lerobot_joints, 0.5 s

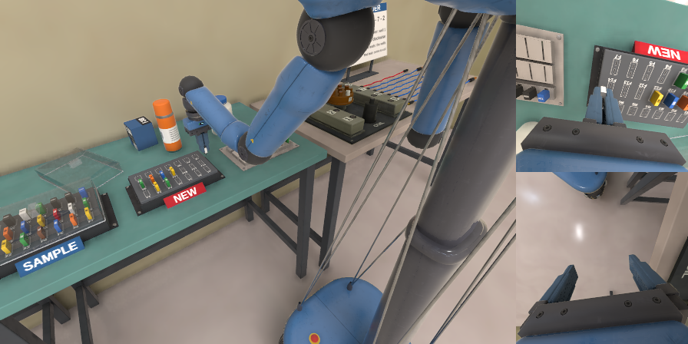R joints 69 3 110 0 -114 7, 211 -554 48, 0 0 -100, 97 24 0, 94. L joints 7 30 84 0 -114 -7, 594 280 111, 0 0 -100, 0 100 0, 8. Torso joints 830. Base. Camera -234 568 614, 68 -42 -60, -56 -82 -6
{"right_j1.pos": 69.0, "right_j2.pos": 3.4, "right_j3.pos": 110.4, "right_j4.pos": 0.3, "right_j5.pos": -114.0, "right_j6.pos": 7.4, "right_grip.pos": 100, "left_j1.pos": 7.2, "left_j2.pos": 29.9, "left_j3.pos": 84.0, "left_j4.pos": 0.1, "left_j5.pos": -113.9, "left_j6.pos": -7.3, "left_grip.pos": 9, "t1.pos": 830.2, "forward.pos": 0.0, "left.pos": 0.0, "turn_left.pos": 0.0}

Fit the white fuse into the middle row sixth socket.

{"right_j1.pos": 69.0, "right_j2.pos": 3.5, "right_j3.pos": 110.4, "right_j4.pos": 0.2, "right_j5.pos": -114.0, "right_j6.pos": 7.4, "right_grip.pos": 100, "left_j1.pos": 13.2, "left_j2.pos": 32.6, "left_j3.pos": 76.4, "left_j4.pos": 0.1, "left_j5.pos": -109.0, "left_j6.pos": -13.4, "left_grip.pos": 0, "t1.pos": 830.1, "forward.pos": 0.1, "left.pos": 0.0, "turn_left.pos": 0.0}
